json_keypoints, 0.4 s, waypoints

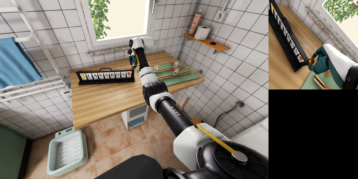R 699 -351 128, 0 0 -100, 99 16 0, 13, tips 15 26 124, 15 64 125, 7 45 69, -10 41 62, -22 41 56. Base. Camera 91 -42 570, 62 -33 -72, -45 -89 2
{"arm": {"points": [699.2, -350.7, 248.1, 683.1, -353.5, 128.1, 715.8, -348.2, 128.1], "thumb": [14.6, 26.2, 124.4], "index": [15.1, 63.9, 125.4], "middle": [6.7, 44.7, 69.2], "ring": [-9.8, 41.5, 62.2], "little": [-21.5, 40.7, 55.6]}, "base": [0.0, 0.0, 0.000]}

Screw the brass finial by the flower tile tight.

{"arm": {"points": [699.3, -349.7, 248.6, 682.6, -352.5, 128.5, 716.4, -347.1, 128.6], "thumb": [2.2, 27.4, 123.8], "index": [26.7, 64.8, 125.3], "middle": [6.6, 44.7, 69.2], "ring": [-9.8, 41.5, 62.4], "little": [-21.1, 40.8, 55.2]}, "base": [0.0, 0.1, 0.000]}
